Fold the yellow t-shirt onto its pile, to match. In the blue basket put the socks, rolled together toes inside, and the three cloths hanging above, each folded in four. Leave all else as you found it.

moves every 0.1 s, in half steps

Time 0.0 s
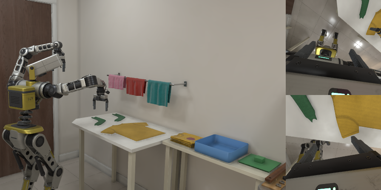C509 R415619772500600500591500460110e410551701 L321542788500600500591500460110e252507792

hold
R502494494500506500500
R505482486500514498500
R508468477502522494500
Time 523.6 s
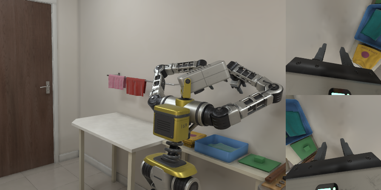C509 R664549654556564552547424544045e669541569 L628549693556565552452576456044e535528696

R502500498 B485500470
B482501463
L500498496 B479501457
B476501451
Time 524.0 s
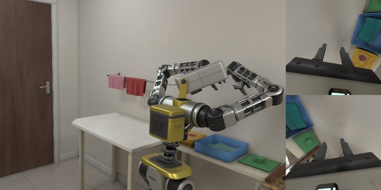C509 R665549640560564547551424540045e661541552 L632549682560565547449576460044e541528693

B473501446
L500500498 B471502441
B468502436
B466502431
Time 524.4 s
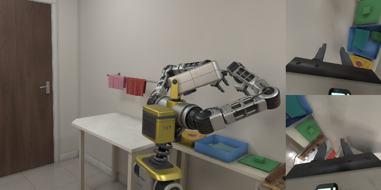C509 R662549610568564535557424530045e643541526 L638549657568565534442576471044e549528686

R498500498 B464502427
B463503424
B461503421
R500498500 B460503418
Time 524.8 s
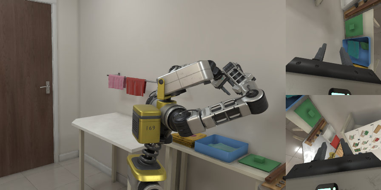C509 R651549575574564519562424516045e614541499 L639549627574565518437576484044e559528675

B459503416
L500498498 B459503415
L500500500e494494500 B458503415
B458504414
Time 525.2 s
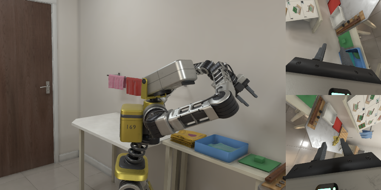C509 R631549541576564500564424500045e575541476 L632549594576565499435576501044e566528661

B458504414
B459503415
B459503417
B460503419
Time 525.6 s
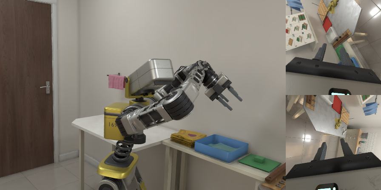C509 R602549513574564480562424484045e532541464 L616549564573565480437576517044e569527646

B461503421
B463502424
B465502428
B467502432
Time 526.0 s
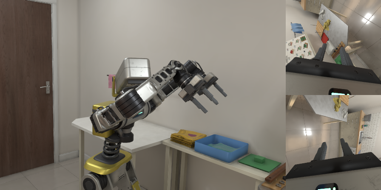C509 R571549495568564464557423470045e492541463 L596549542567565464443576531044e569527632

R502500502 B469502437
L502500502 B471502441
B474501447
B477501452
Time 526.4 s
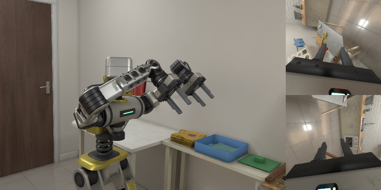C509 R544549486560564453551423460045e461541469 L577549528560565453449576540044e566527621

B480501458
B483501464
R502500502 L502500502 B486500471
B489500478
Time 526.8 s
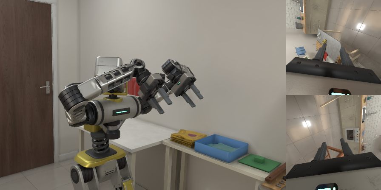C509 R527549483554564446546423455045e442541475 L565549521554565446454576546044e564527615

R502502500 B492500485
L502500502 B496500492
B497500497
R502500500 B494500500
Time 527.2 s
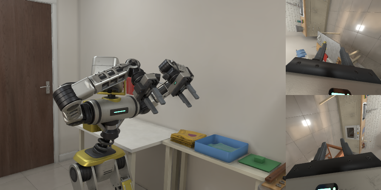C509 R523549483553564445545423454045e437541477 L561549519552565445456576547044e563528613

B487500500
B479500500
R498498502 B471500500
B464500500
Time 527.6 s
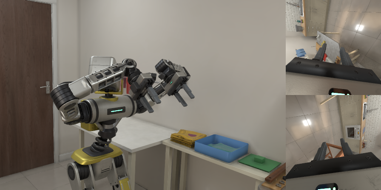C509 R517549489553565445545424454045e432541483 L556549525552565445455576547044e558528619

B457500500
B451500501
B446500501
B441500500
